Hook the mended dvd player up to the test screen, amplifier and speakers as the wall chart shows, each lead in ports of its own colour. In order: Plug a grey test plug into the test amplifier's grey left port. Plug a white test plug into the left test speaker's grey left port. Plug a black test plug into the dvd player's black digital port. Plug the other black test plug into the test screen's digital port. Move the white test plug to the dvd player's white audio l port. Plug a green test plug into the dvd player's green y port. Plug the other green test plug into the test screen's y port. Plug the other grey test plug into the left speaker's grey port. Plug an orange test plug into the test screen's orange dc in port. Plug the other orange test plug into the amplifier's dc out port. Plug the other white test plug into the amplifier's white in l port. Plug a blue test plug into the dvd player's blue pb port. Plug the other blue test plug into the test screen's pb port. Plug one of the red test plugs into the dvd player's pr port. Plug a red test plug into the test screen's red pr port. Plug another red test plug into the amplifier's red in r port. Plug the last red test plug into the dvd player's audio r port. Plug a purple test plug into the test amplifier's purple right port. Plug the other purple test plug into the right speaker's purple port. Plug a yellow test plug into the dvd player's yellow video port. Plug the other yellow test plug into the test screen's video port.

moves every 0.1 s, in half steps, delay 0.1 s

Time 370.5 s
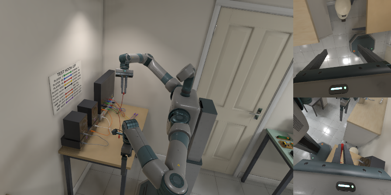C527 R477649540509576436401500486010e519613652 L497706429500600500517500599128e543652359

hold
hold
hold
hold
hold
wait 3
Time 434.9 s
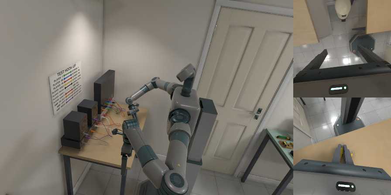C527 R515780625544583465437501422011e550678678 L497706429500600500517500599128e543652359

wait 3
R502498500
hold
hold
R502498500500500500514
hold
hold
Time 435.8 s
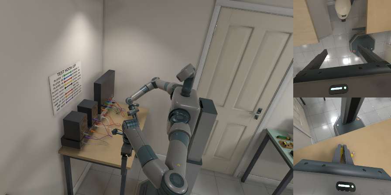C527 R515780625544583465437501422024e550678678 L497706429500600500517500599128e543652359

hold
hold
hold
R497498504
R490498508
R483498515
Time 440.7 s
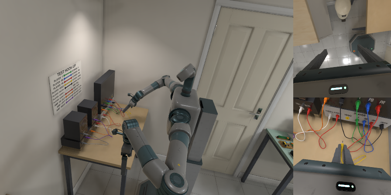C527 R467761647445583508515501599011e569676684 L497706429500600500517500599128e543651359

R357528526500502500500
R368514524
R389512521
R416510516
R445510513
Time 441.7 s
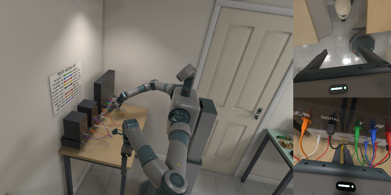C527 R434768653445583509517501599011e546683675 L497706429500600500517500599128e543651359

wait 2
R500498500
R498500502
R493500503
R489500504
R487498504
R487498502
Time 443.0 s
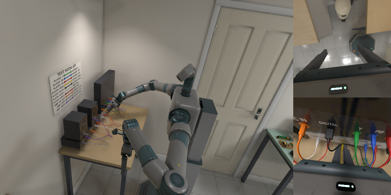C527 R430769654446584509517500599011e543684673 L497706429500600500517500599128e543651359

R483498503
R481498505
R479498504
R479498504
R500498500502500502500
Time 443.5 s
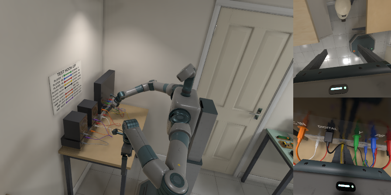C527 R429769654447584509517501599011e541684672 L497706429500600500517500599128e543651359

hold
hold
R500498500
hold
hold
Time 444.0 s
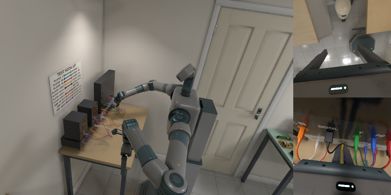C527 R429769654447584509517500599011e542684672 L497706429500600500517500599128e543651359

R500498500499500504500
hold
hold
hold
R500498500500500502515
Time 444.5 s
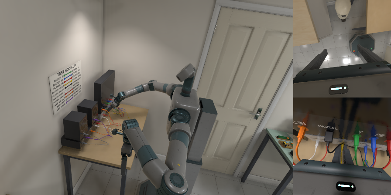C527 R429769654446584509517500599011e542684673 L497706429500600500517500599128e543651359

R500498500500500502508
hold
hold
hold
hold
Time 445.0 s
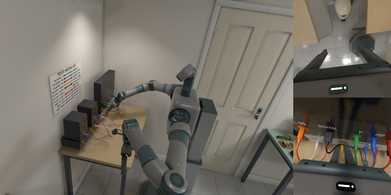C527 R429769654445583509517501599019e542684673 L497706429500600500517500599128e543651359

hold
R506500499
R508500499
R508500499
hold
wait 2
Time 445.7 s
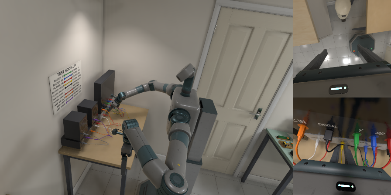C527 R430769654445583509517501599019e543684673 L497706429500600500517500599128e543651359

R502498500500500500481
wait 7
R500498500
R498498500
R494498501
R489498502
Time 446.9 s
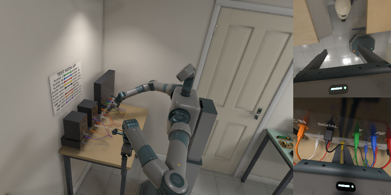C527 R430769654446583509517501599011e543684673 L497706429500600500517500599128e543651359

R487498504
R483500503
R479500504502500502500
R500500500500500500500
R500500500502500502500
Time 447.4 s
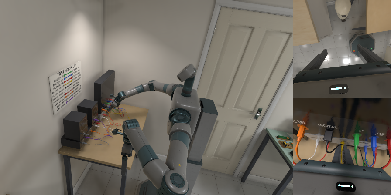C527 R430769654447584509517501599011e542684672 L497706429500600500517500599128e543651359

hold
hold
hold
hold
R498498500
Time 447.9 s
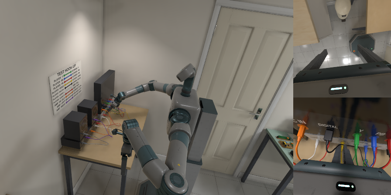C527 R430769654446584509517500598011e542684673 L497706429500600500517500599128e543651359

R498498500499500504500
hold
hold
hold
R502498500500500500500
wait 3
R502498500500500500515
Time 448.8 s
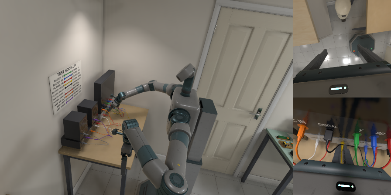C527 R430769654446584509517500598011e543684673 L497706429500600500517500599128e543651359

R502498500500500500514
R500498500
hold
hold
hold
hold
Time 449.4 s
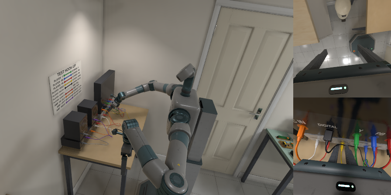C527 R430769654446584509517500598025e543684673 L497706429500600500517500599128e543651359

R510488500
R521474498500498502500
R540452493500494502500
R557434488500488500500
R574438483500468500500
R585458478500446500500
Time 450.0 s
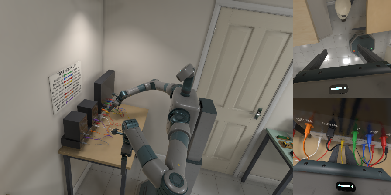C527 R436761653445583507513500599024e551679678 L497706430500600500517500599128e543651359

R585482478500432500500
R581498478500426500500e560456527
R575504479498426500500e545460520
R571506480498426500500
R568506481498426500500
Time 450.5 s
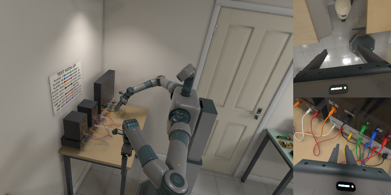C527 R453759649448584481466500594025e564671684 L497706430500600500517500599128e543652359

R570506482500426500500
R571506480500424500500
R575506479498420500500
R579508477498418500500
R579508475498416502500
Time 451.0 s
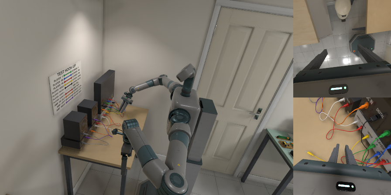C527 R467760645466584457422500563025e568671685 L497706430500600500517500599128e543652359

R581508476500414502500
R581508476500414500500
R581508478500414500500
R579508477500416500500
R577510479500420500500e463508490
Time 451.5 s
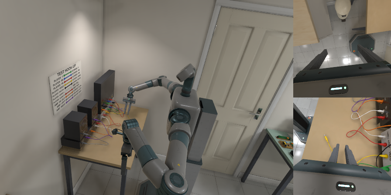C527 R484762641496583445400500506025e565674684 L497706430500600500517500599128e543652359

R566522483500430498500
R553534487500444498500
R534542490500464498500
R519540493
R509528497
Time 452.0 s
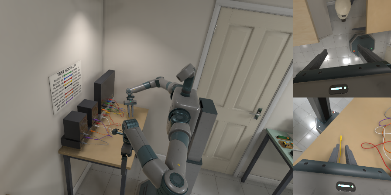C527 R495768637519583448406500465025e559677681 L497706430500600500517500599128e543651359

R504514501502498500500
hold
hold
hold
R507502485500498500500
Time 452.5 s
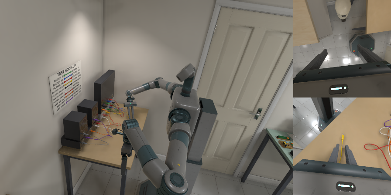C527 R496771638520584449407500463025e558678681 L497706430500600500517500599128e543651359

R513506470
R522512453500496500500
R528518446500494500500
R527526448500494502500
R522534453
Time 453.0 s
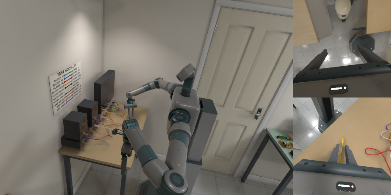C527 R499774630522584450408500461025e559680681 L497706430500600500517500599128e543651359

R516536468
R509532481500498500500
R506518491
hold
R502502498
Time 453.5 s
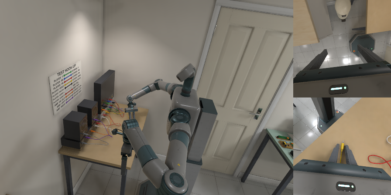C527 R502780625522584450409500459025e558683680 L497706430500600500517500599128e543651359

hold
hold
hold
R502498500500500500475
hold
hold
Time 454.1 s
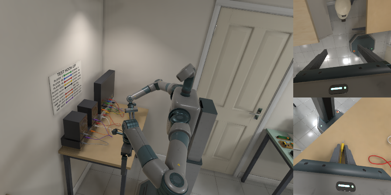C527 R502780625522584450409500459011e558683680 L497706429500600500517500599128e543651359

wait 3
R502496500
R502480500
R502460500500502500500
R497430508500508500500
R490408521500516500500
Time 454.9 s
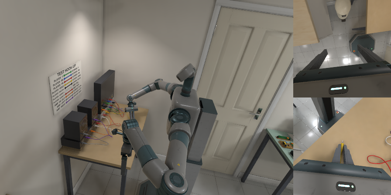C527 R501775625522584450408500460011e560680681 L497706430500600500517500599128e543651359

R474408544498536500500
R459420570498558500500e549450523
R448438588498572500500
R443446596500578500500
R440452597500582500500
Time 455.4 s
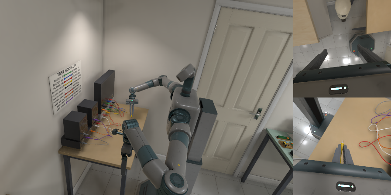C527 R493759639501584445400501498011e570671685 L497706430500600500517500599128e543652359

R440454599500582502500
R440454599500582502500
R440454599502582502500
R440454599502582500500
R440456599500582500500
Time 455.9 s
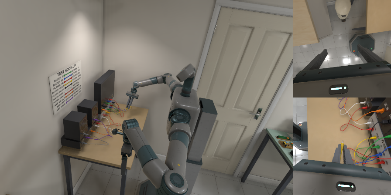C527 R480750659470584454416500555011e580665688 L497706430500600500517500599128e543652359

R440456599500582502500
R440454599500582502500
R440452597502582502500
R442452598502582500500
R440454597502582500500
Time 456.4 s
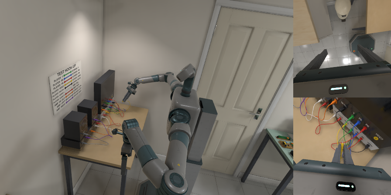C527 R467741680450584478461501592011e582662688 L497706430500600500517500599128e543652359

R438458597502582500500e466490498
R431474593502578500500
R424496586502568500500
R424528564502548500500
R430550541502528500500
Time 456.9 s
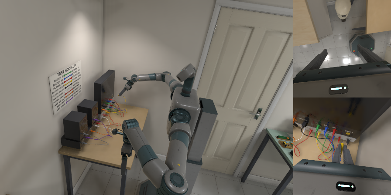C527 R451738698446584506511501599011e571663687 L497706430500600500517500599128e543652359

R446554521
R462546510
R479528502
hold
hold
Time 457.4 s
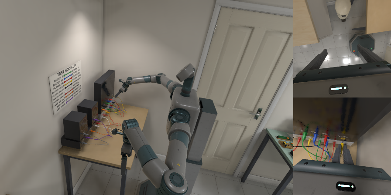C527 R443746701446584509517500599011e561667684 L497706430500600500517500599128e543651359

hold
hold
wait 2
R500498500
R496496501
R492496501
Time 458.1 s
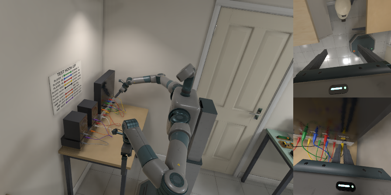C527 R443746701446584509517500599011e561668684 L497706430500600500517500599128e543651359

R490496500
R489498502
R489498502
R489498502
R487496502
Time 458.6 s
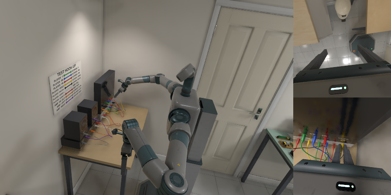C527 R440747702446584509517500599011e558668683 L497706430500600500517500599128e543651359

R487496502
R487496502
R486496502
R486496502
R483496503
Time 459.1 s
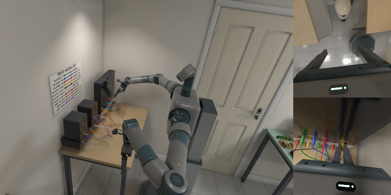C527 R439747702447584509517500599011e555669682 L497706430500600500517500599128e543651359

R481496503501500504500
R479496504
R479496504
R500498500500500502500
hold
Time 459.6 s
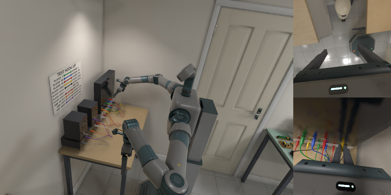C527 R437747702448585509516500599011e553669681 L497706429500600500517500599128e543652359

hold
hold
R498496498502500502500
hold
R498496498501500504500
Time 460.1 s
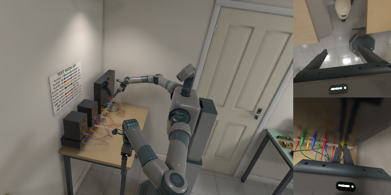C527 R437747702447585509517500599011e554669682 L497706430500600500517500599128e543652359

hold
hold
hold
R500496498500500502529
hold
